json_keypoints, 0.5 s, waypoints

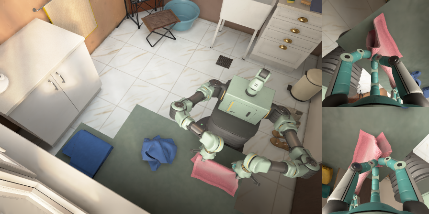R 490 -95 1005, 0 0 -100, -100 0 0, 5, tips 0 -2 145, 11 9 146, -14 9 143. L 491 108 1005, 1 0 -100, 100 0 1, 9, tips 0 -2 142, 15 -12 143, -13 -10 143. Base. Camera 903 -171 2183, -44 -23 -87, -47 88 0
{"right": {"points": [489.6, -94.6, 1125.4, 502.8, -94.7, 1005.5, 477.4, -94.8, 1005.4], "thumb": [0.0, -1.5, 145.2], "index": [10.9, 9.4, 145.7], "middle": [-13.8, 8.5, 143.4]}, "left": {"points": [490.5, 107.7, 1124.6, 505.9, 107.9, 1004.7, 476.7, 107.9, 1004.5], "thumb": [0.0, -2.3, 142.4], "index": [14.5, -11.7, 143.4], "middle": [-13.2, -10.4, 143.1]}, "base": [0.0, 0.0, 0.000]}

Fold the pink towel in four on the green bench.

{"right": {"points": [444.3, -95.3, 1084.6, 467.5, -95.4, 964.6, 421.0, -95.5, 964.6], "thumb": [0.0, 23.7, 125.7], "index": [-22.2, -12.2, 116.6], "middle": [12.8, -7.2, 122.8]}, "left": {"points": [445.6, 108.1, 1083.8, 464.6, 108.2, 963.9, 427.1, 108.3, 963.8], "thumb": [0.0, -22.8, 127.0], "index": [-11.5, 7.2, 123.4], "middle": [11.7, 7.0, 123.7]}, "base": [0.1, 0.0, 0.000]}
